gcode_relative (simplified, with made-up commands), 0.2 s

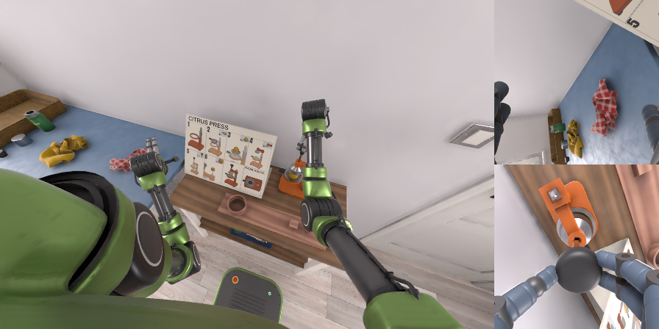R 710 -67 352, -1 1 -100, -93 38 1, 34, tips 0 -25 144, 12 26 146, -12 27 146. L 461 567 340, 70 63 -34, -26 -23 -94, 126, tips 0 75 145, 12 -74 147, -12 -74 147. Base. Camera 106 25 911, 58 19 -79, 31 -95 0

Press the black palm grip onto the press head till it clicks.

T1 G91 G1 X1.2 Y0.4 Z-2.9 A0.2 B0.7 C0.0 S19.9
